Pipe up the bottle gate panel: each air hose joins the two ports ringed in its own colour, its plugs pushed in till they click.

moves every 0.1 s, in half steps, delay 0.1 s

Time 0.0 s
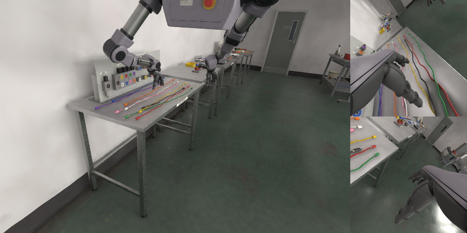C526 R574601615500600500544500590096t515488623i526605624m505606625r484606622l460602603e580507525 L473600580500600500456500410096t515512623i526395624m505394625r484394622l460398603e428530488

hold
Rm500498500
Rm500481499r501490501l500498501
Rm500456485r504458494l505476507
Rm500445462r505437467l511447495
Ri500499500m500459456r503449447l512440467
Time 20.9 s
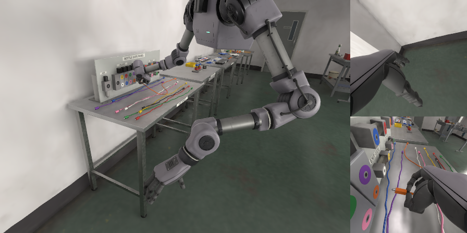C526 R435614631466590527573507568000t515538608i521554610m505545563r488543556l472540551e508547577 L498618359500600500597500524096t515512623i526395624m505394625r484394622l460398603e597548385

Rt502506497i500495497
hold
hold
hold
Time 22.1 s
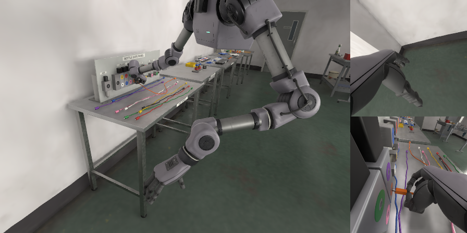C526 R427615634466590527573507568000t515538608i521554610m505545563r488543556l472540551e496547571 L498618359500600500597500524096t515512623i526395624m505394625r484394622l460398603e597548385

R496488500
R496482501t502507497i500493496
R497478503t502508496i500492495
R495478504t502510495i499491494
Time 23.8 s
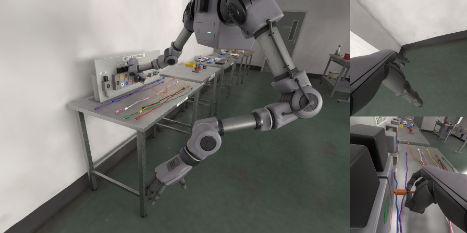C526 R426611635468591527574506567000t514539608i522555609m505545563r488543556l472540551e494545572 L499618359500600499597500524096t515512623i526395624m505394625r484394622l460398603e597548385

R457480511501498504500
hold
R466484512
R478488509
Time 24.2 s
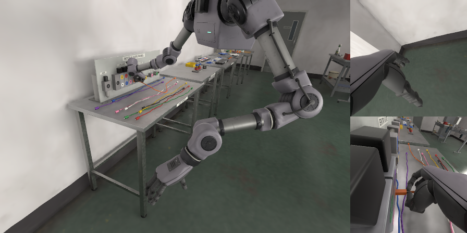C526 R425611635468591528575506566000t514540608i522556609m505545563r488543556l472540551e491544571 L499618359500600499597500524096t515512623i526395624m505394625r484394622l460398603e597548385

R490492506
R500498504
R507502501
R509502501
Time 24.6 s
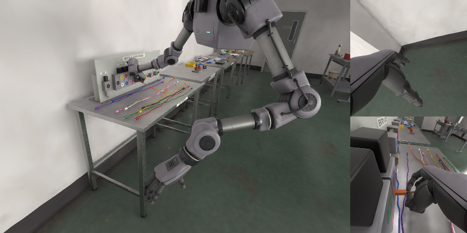C526 R425611635466590528574507567000t514539608i522555609m505545563r488543556l472540551e495545572 L498618359500600500597500524096t515512623i526395624m505394625r484394622l460398603e597548385

Rt503510495i499489494
Rt503512494
Rt504513494i499489493
Rt504512494
R504502500t503507495i500494495m500499502r500499502l500499502
Rt502498498i500503498m500499506r500497506l501498505
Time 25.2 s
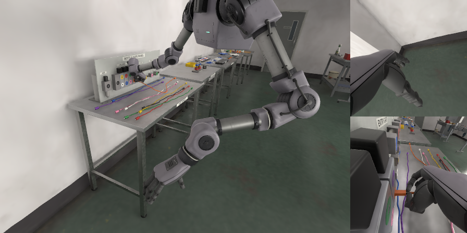C526 R426611635466590527573507568000t514538609i521554610m505545563r488543556l472540551e496545573 L498618359500600500597500524096t515512623i526395624m505394625r484394622l460398603e597548385

R503502501t502491500i501510500m500497508r500499507l500499506
R503498501t502490501i501511501m500499508r500498508l500499505
R506486498t501491501m500500506l500499504
R512474493t500497500r500499503
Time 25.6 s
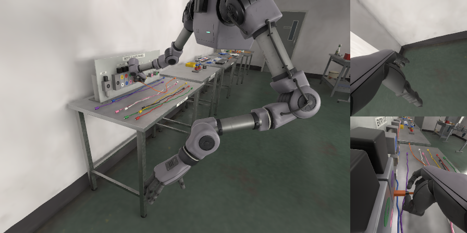C526 R426611635466590528573507568008t516529609i522563609m505542572r489540564l473538558e496545573 L498618359500600500597500524096t515512623i526395624m505394625r484394622l460398603e597548385

R522464485
R532460478
R548470474
R557484470
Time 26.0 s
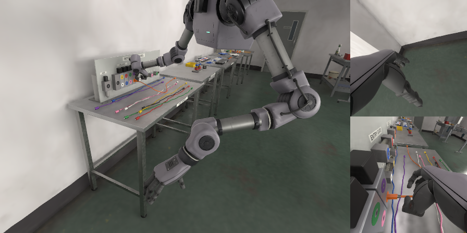C526 R432603632466590528573507568011t516528608i523565610m505543574r489540566l473537559e505544580 L498618359500600500597500524096t515512623i526395624m505394625r484394622l460398603e597548385

R534504482
R500516500
R487512505
hold
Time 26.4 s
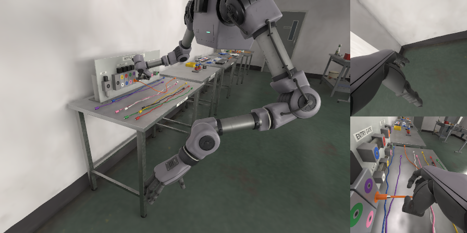C526 R437604629466590528573507568011t516528608i523565610m505543574r489540566l473537559e513542584 L498618359500600500597500524096t515512623i526395624m505394625r484394622l460398603e597548385

hold
hold
B500501499
B506505495
B517514487
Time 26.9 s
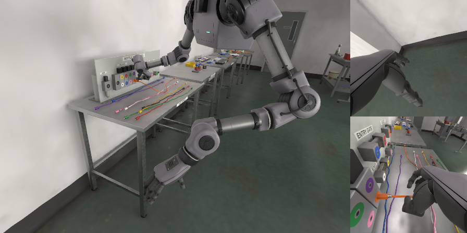C526 R437604629466590528573507567011t516528608i523565610m505543574r489540566l473537559e513542583 L498618359500600500597500524096t515512623i526395624m505394625r484394622l460398603e597548384

B529524477
B538532469
B543535466
B544536465
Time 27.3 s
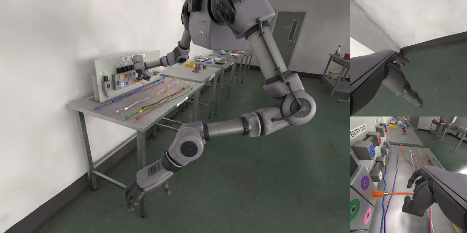C526 R438604624468590529577507563011t516528608i523565610m505543574r489540566l473537559e511542574 L483618351500600499598500518096t515512623i526395624m505394625r484394622l460398603e583548371

B542534467
B535529472
B526521479
B513511489
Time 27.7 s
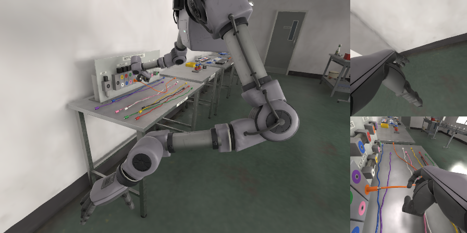C526 R439604616471590532583507555011t516528608i523565610m505543574r489540566l473537559e507542559 L456618340500600499600500508096t515512623i526395624m505394625r484394622l460398603e559548349

hold
hold
hold
hold
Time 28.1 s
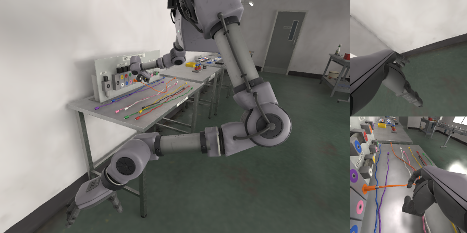C526 R440604615472590533584507553011t516528608i523565610m505543574r489540566l473537559e506542556 L452618339500600500600500506096t515512623i526395624m505394625r484394622l460398603e554548346

hold
hold
R491502489500496500500
R478506472500488500500
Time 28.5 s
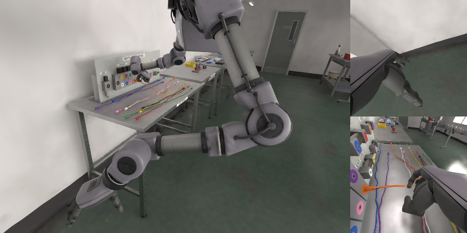C526 R440604615472590533584507553011t516528608i523565610m505543574r489540566l473537559e506542557 L452618339500600500600500506096t515512623i526395624m505394625r484394622l460398603e554548346

R459512447500476500500
R444516426499464498500
R438518415499454498500
R438518411500450500500
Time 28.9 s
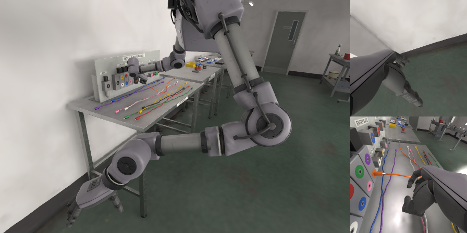C526 R432606605467590528574506567011t516528608i523565610m505543574r489540566l473537559e505548550 L452618339500600500600500506096t515512623i526395624m505394625r484394622l460398603e554548346

R441518414502448499500
R443516417500448500500
R444514419500448500500
R444514421500446500500
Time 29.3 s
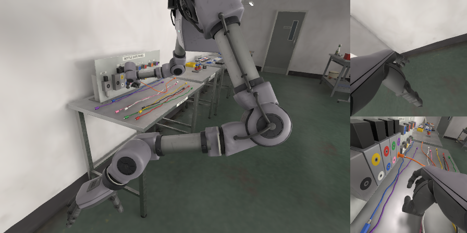C526 R418610585460591514544505590011t516528608i523565610m505543574r489540566l473537559e506556539 L452618338500600500600500506096t515512623i526395624m505394625r484394622l460398603e554548346

R446516425499448498500
R442516426499448498500
R438516426500448500500
R434518427500448500500
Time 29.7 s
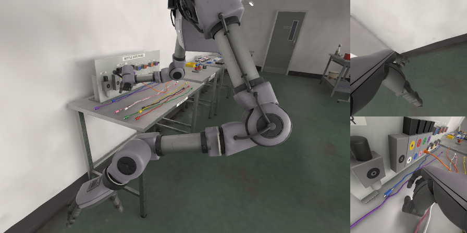C526 R406613568460591498506505600011t516528608i523565610m505543574r489540566l473537559e505560529 L452618339500600500600500506096t515512623i526395624m505394625r484394622l460398603e554548346

R425522427499448498500
R416524430497450499500
R415524444498456501500
R426522461500466500500
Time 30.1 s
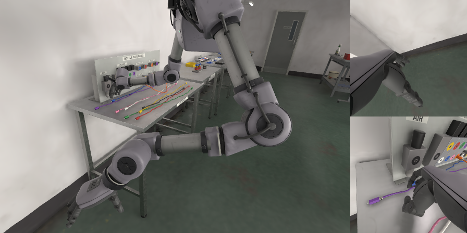C526 R390618551464592483468506595011t516528608i523565610m505543574r489540566l473537559e495562520 L452618338500600500600500506096t515512623i526395624m505394625r484394622l460398603e554548346

R446516479500478500500
R467510492500488500500
R487506499
R496502500
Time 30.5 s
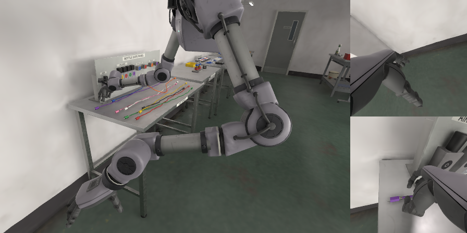C526 R378621545468592476451505587011t516528608i523565610m505543574r489540566l473537559e484560516 L451618339500600500600500506096t515512623i526395624m505394625r484394622l460398603e554548346

hold
hold
R498512501
R495526498500498500500
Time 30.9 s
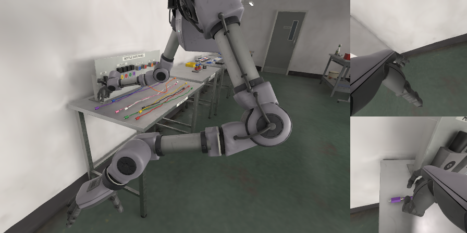C526 R377622545468592476451505587011t516528608i523565610m505543574r489540566l473537559e483560516 L452618339500600500600500506096t515512623i526395624m505394625r484394622l460398603e554548346

R489542494
R486552493500498500500
R489548494
R494536496
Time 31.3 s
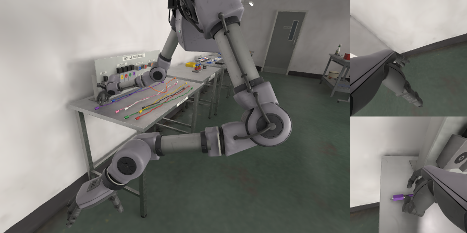C526 R375630544469592476449506586011t516528608i523565610m505543574r489540566l473537559e478559514 L452618338500600500600500506096t515512623i526395624m505394625r484394622l460398603e554548346

R499520498
hold
hold
Rt500503501i500498500
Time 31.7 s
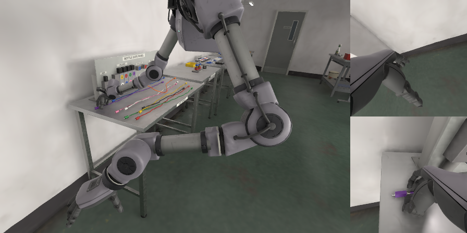C526 R374635543469592476449505586011t516528608i523565609m505543574r489540566l473537559e474557512 L452618339500600500600500506096t515512623i526395624m505394625r484394622l460398603e554548346

Rt500506501i500495500
hold
Rt499503500i499495500
Ri499495500
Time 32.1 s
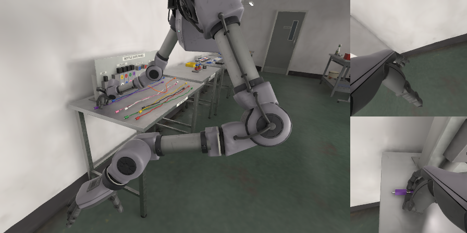C526 R374635543469592476449505586003t516533608i522560610m505543574r489540566l473537559e474557512 L452618339500600500600500506096t515512623i526395624m505394625r484394622l460398603e554548346

Rt499501500i499495500
Rt499502501i499495500
R502502499t499503501i500501500
Rt499503501
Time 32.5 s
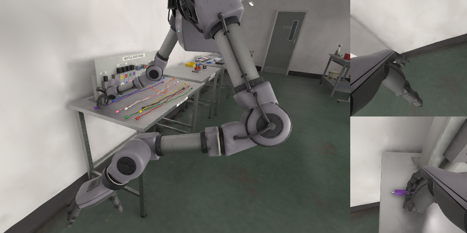C526 R374635543469592476449505586000t516534608i522555610m505543574r489540566l473537559e474557512 L452618339500600500600500506096t515512623i526395624m505394625r484394622l460398603e554548346

Rt500500499i500497499
Rt500504498i499491496m500500498r500500498l500500498
Rt501508496i499488494m500500497r500500497
Rt501510496i499488493m500500497r500500497l500500497
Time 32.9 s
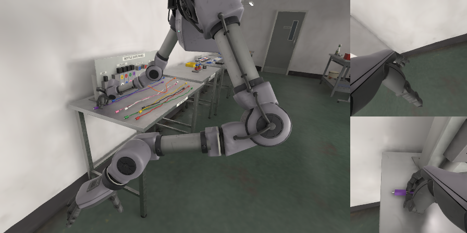C526 R374635543469592476449505586000t516536607i521554609m505543573r489540565l473537558e474557512 L451618339500600500600500506096t515512623i526395624m505394625r484394622l460398603e554548346

Rm500500497r500500497
R503498501m500500497r500500497l500500498
R507484501t502510496m500500497r500500497l500500498
R513468499500506500500t501509497i499491495m500500497r500500497l500500498
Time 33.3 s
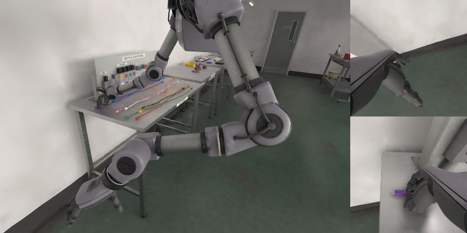C526 R375634543469592476449505586000t515536607i521553609m505543569r489540561l473537556e474558512 L451618339500600500600500506096t515512623i526395624m505394625r484394622l460398603e554548346

R528452500498524501500t501506498i499494497m500500497r500501497l500500498
R543444500499542503500t501505498m500500497l500501498
R555446504501556502500t502507497i500493496m500500497r500501498l500501498
R557450507501562502500t502508496i499491495m500501498r500501498
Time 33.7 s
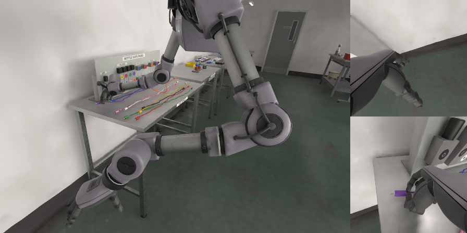C526 R382624544463591483470505595000t515536608i521553610m505543565r488541558l473538553e484561512 L452618339500600500600500506096t515512623i526395624m505394625r484394622l460398603e554548346

R553456513499562503500t502510496i499490494m500501498r500501499l500501499
R552462518499562503500t502511495i499489493r500502499l500501499
R552466522501564502500m500501499
R552468527500564500500t502507497i500493496m500501500l500501500
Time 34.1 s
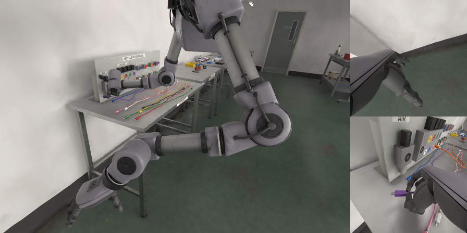C526 R393615548458591501515506599000t514536608i521552610m505544563r488543556l472539552e491564510 L452618339500600500600500506096t515512623i526395624m505394625r484394622l460398603e554548346

R551470531500564500500t502504499i500495498m500500502r500499502l500500501
R553472539500562500500m500499504r500498504l500500502
R557470550501562502500
R560468564501556502500t502505498m500499503r500499503l500499502
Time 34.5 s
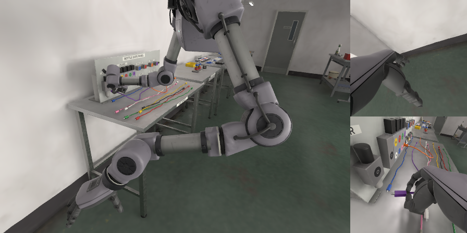C526 R405608556462590520558507581000t514535609i521552610m505544566r488542558l472539553e489563511 L452618338500600500600500506096t515512623i526395624m505394625r484394622l460398603e554548346

R564470578500534500500
R566474588
R568478598m500500501r500500501l500500501
R559480599
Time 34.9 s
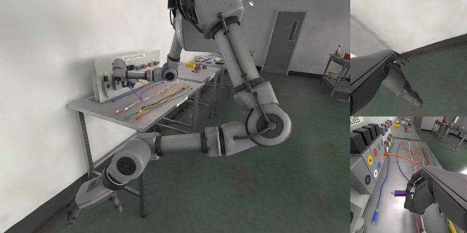C526 R419602573466590528573507568000t514535609i521552610m505543568r488541561l473538554e495561525 L452618339500600500600500506096t515512623i526395624m505394625r484394622l460398603e554548346

R552484602m500501499r500500499l500501500
R547488606l500500499
R542490610r500501498
R536492611l500500499
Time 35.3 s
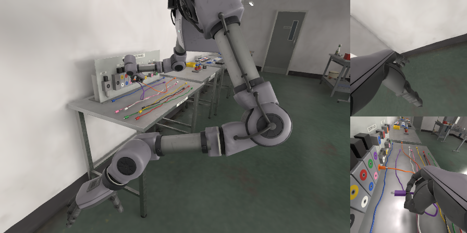C526 R430599596466590528573507568000t514535609i521552610m505544567r488541560l473539554e507550547 L452618339500600500600500506096t515512623i526395624m505394625r484394622l460398603e554547346

R530496613
R523500611r500499501
R513502601m500500501l500500501
R501502584r500499502
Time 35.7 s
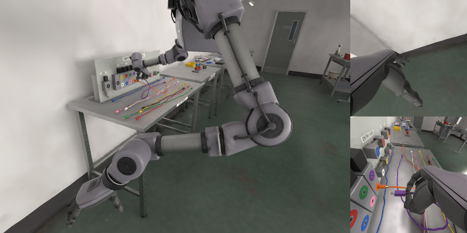C526 R436599620466590527573507568000t514535609i521552610m505544567r488541560l473539554e510537562 L452618339500600500600500506096t515512623i526395624m505394625r484394622l460398603e554548346

R494502561m500499502
R493502535l500500501
R494504513t502506497i500494496
Rt502507497m500500499
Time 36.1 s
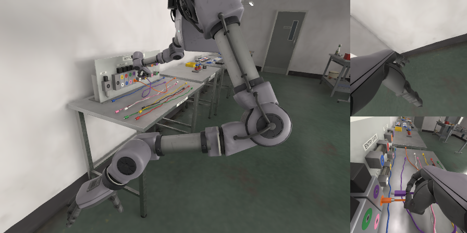C526 R435599631466590527573507568000t514535609i521552610m505543569r489541561l473539555e504535563 L452618339500600500600500506096t515512623i526395624m505394625r484394622l460398603e554548346

Ri500493496m500501498r500501498l500500499
R500500500m500500497r500501497l500501498
Rm500500497
Rm500500497r500501497l500501498
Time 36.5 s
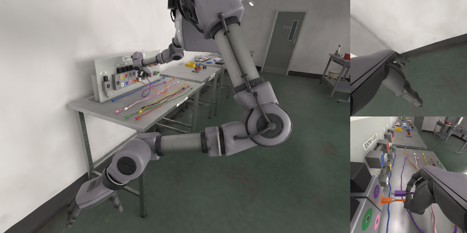C526 R435599631466590527573507568000t514535609i521552610m505544567r488542559l472539554e503536562 L452618339500600500600500506096t515512623i526395624m505394625r484394622l460398603e554548346

Rl500501498
hold
Rm500501498l500500498
R498498501
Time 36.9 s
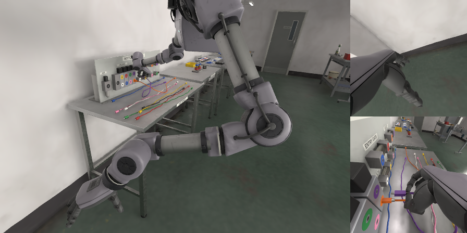C526 R435599631466590528573507568000t514535609i521552610m505544564r488542556l472541552e503536562 L452618339500600500600500506096t515512623i526395624m505394625r484394622l460398603e554548346

R494494502
R487490505
R478488509
R470488512
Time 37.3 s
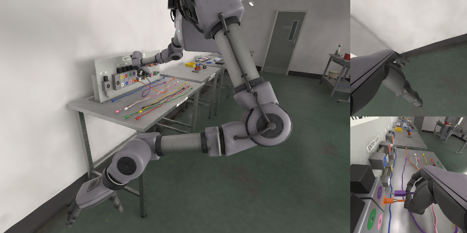C526 R433598632466590527573507568000t514535609i521552610m505545563r488542556l472540551e502536562 L452618339500600500600500506096t515512623i526395624m505394625r484394622l460398603e554548346

R473492513
R480496510
R487498505
R492498501
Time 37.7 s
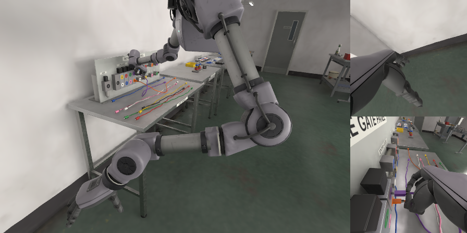C526 R428596634466590527573507568000t514535609i521552610m505545563r488542556l472540550e494537560 L452618339500600500600500506096t515512623i526395624m505394625r484394622l460398603e554548346

R492496501r500501499
R492494501t502508496i499492495
Rt502509496i499491494
Rt502511495i499490493
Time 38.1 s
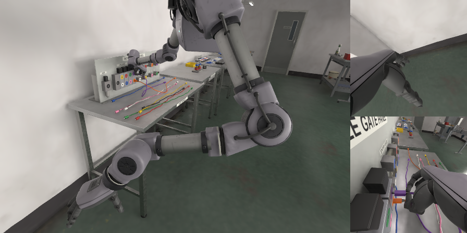C526 R428596634466590527573507568000t514536608i521552610m505545563r488543556l472540550e493537559 L452618338500600500600500506096t515512623i526395624m505394625r484394622l460398603e554548346

Rt502512495i499489493
Rt503513494i499488492
R494496502
R493496503
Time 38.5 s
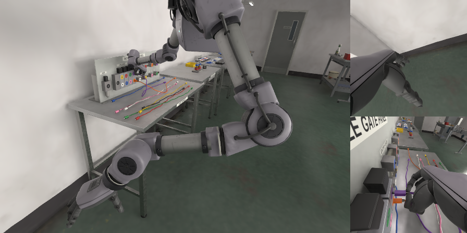C526 R427596634466590527573507568000t514536609i521552610m505545563r488543555l472540550e493537559 L452618338500600500600500506096t515512623i526395624m505394625r484394622l460398603e554548346

R486494503
R483492505
R479492506
R474490506
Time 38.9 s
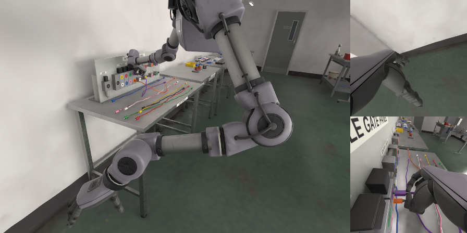C526 R427596635467590527574506567000t514536609i521552610m505545563r488543555l472540550e491537559 L452618338500600500600500506096t515512623i526395624m505394625r484394622l460398603e554548346

R471490508
R467488509
R468488506
R464484508
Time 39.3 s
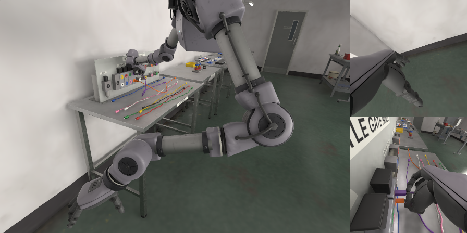C526 R426596635468591527574506567000t514537608i521553610m505545563r488543555l472540550e488537557 L453618338500600499600500506096t515512623i526395624m505394625r484394622l460398603e554548346

R464484508501498504500
R469486508
R481490507
R493494505
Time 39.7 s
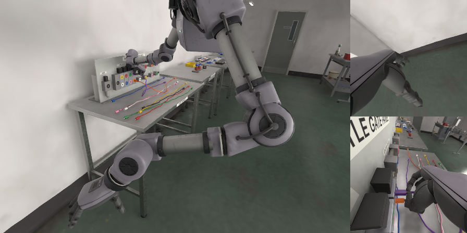C526 R426596635468591528574506567000t514538608i522554609m505545563r488543555l472540550e486537557 L453618338500600500600500506096t515512623i526395624m505394625r484394622l460398603e554548346

R503498503
R510500503
R507502501
R506502500t503511494i499488493
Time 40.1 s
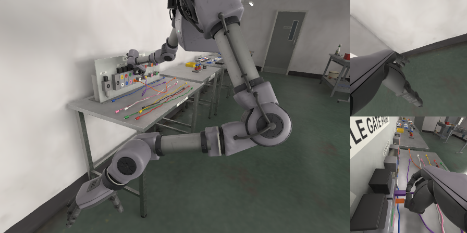C526 R426596635466590528573507568000t514537609i521552610m505545563r488543555l472540550e491537559 L451618338500600500600500506096t515512623i526395624m505394625r484394622l460398603e554548346

Rt503512493i499488492
Rt503513493
Rt503513493
R504502500t503507496i500496496m500499504r500498503l500499503
R504502500t502498499i501507498m500500507r500499505l500499504
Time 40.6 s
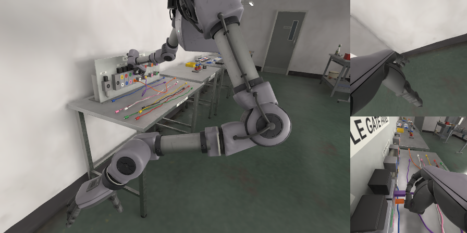C526 R426596635466590528573507568000t514536609i521552610m505545563r488543555l472540550e491537559 L451618339500600500600500506096t515512623i526395624m505394625r484394622l460398603e554548346

Rt501493501i501512500m500499510r500498507l501497506
R504496500t500492501i501513501l501498506
R509480494t500493500i501507501m500499505r500499505l500499505
R515466483500496500500t500497499m500500502r500499504
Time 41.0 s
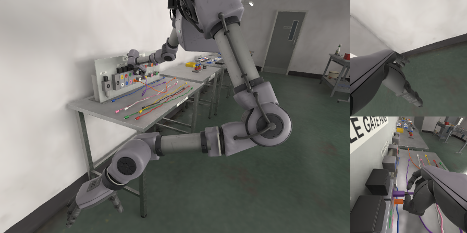C526 R427596635466590528573507568008t515530609i522562610m505544572r489541562l473537557e492537559 L452618339500600500600500506096t515512623i526395624m505394625r484394622l460398603e554548346

R523462467500486496500t500500499
R522466448501472491500
R514482428500458489500t500501500
R506496418499450487500
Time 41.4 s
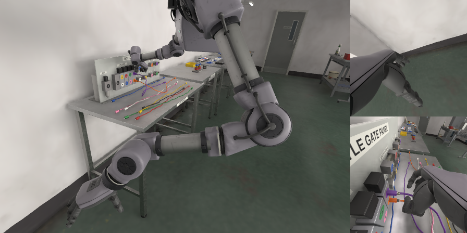C526 R431588628466591525566504575011t515528608i522565609m505543574r489540566l473538560e506529567 L452618339500600500600500506096t515512623i526395624m505394625r484394622l460398603e554548346

R498506421498446486500
R494510427500444483500
R490514433500444485500
R488516434500444485500
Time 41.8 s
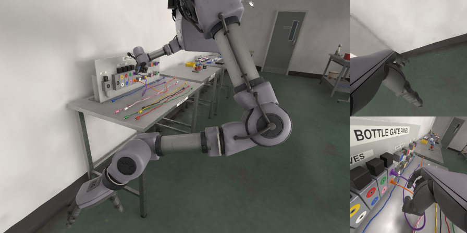C526 R431589611469594513533498594011t515528609i522565609m505543574r489540566l473538560e516519573 L452618339500600500600500506096t515512623i526395624m505394625r484394622l460398603e554548346

R486518439498446486500
R485522441498446486500
R484524444501446487500
R483526442501446487500
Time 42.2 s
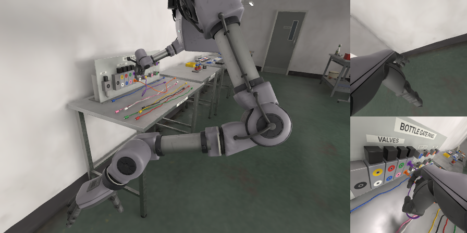C526 R429593598477597502492496600011t515528609i522565609m505543574r489540566l473538560e520520572 L452618339500600500600500506096t515512623i526395624m505394625r484394622l460398603e554548346

R481530443501446487500
R480532445501446487500
R482538445501446487500
R483544447501448487500
